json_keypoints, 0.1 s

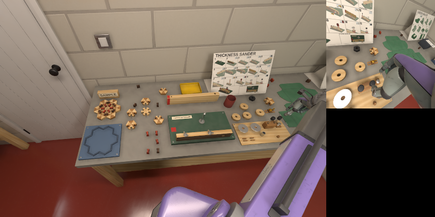R 717 -288 159, -11 29 -95, 90 -37 -22, 24, tips 15 17 122, 16 75 123, 6 37 87, -9 32 78, -18 32 71. Base. Camera 26 195 829, 57 20 -80, 33 -94 0
{"arm": {"points": [730.5, -322.7, 273.6, 697.3, -280.3, 164.2, 736.8, -296.3, 154.7], "thumb": [15.4, 17.1, 122.0], "index": [15.6, 75.1, 122.9], "middle": [6.2, 36.5, 86.9], "ring": [-8.6, 31.5, 78.4], "little": [-18.5, 32.1, 70.6]}, "base": [0.0, 0.0, 0.000]}

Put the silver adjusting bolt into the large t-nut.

{"arm": {"points": [719.2, -375.5, 244.4, 700.3, -312.2, 142.6, 735.0, -321.3, 137.0], "thumb": [15.4, 23.1, 122.0], "index": [15.6, 71.1, 122.9], "middle": [6.6, 36.0, 86.9], "ring": [-8.7, 31.3, 77.4], "little": [-18.2, 32.3, 71.1]}, "base": [0.0, -0.2, 0.000]}
